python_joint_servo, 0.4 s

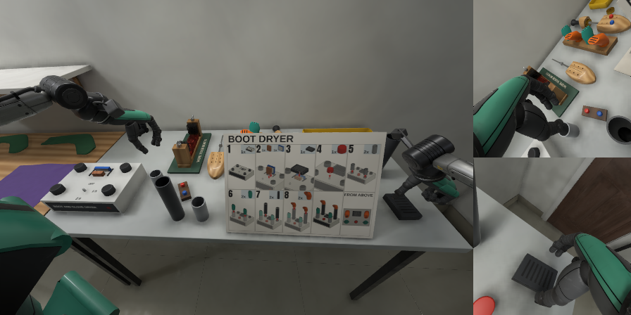R joints 80 28 -82 62 -139 84 -77, 665 -250 69, 6 6 -100, 45 -89 -3, 75, tips 15 2 125, 24 92 125, 7 92 125, -10 40 66, -21 39 59. L joints 86 113 -76 119 90 -54 9, 400 479 234, 1 0 -100, -100 -1 -1, 24, tips 15 -27 125, 24 -66 125, 6 -67 126, -10 -40 66, -22 -39 59. Torso joints 237. Base. Head 27 33. Camera 138 40 537, 66 38 -64, 45 -89 -6
right.servo_j([1.400, 0.489, -1.439, 1.084, -2.426, 1.473, -1.337])
right.gripper.move(0.075)
right.move_thumb(0.015, 0.002, 0.125)
right.move_index(0.024, 0.092, 0.125)
right.move_middle(0.007, 0.092, 0.125)
right.move_ring(-0.010, 0.040, 0.066)
right.move_little(-0.021, 0.039, 0.059)
left.servo_j([1.508, 1.969, -1.322, 2.073, 1.576, -0.947, 0.150])
left.gripper.move(0.024)
left.move_thumb(0.015, -0.027, 0.125)
left.move_index(0.024, -0.066, 0.125)
left.move_middle(0.006, -0.067, 0.126)
left.move_ring(-0.010, -0.040, 0.066)
left.move_little(-0.022, -0.039, 0.059)
torso.move(0.237)
base.move(0.000, 0.000, 0.000)
head.move(0.471, 0.583)

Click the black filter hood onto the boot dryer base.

right.servo_j([1.374, 0.449, -1.452, 1.017, -2.439, 1.427, -1.329])
right.gripper.move(0.067)
right.move_thumb(0.015, 0.006, 0.125)
right.move_index(0.024, 0.086, 0.125)
right.move_middle(0.007, 0.087, 0.125)
right.move_little(-0.022, 0.039, 0.060)
left.servo_j([1.508, 1.967, -1.323, 2.071, 1.576, -0.945, 0.150])
left.gripper.move(0.025)
left.move_index(0.024, -0.067, 0.126)
left.move_middle(0.006, -0.067, 0.125)
left.move_little(-0.021, -0.039, 0.059)
base.move(0.000, 0.000, -0.001)
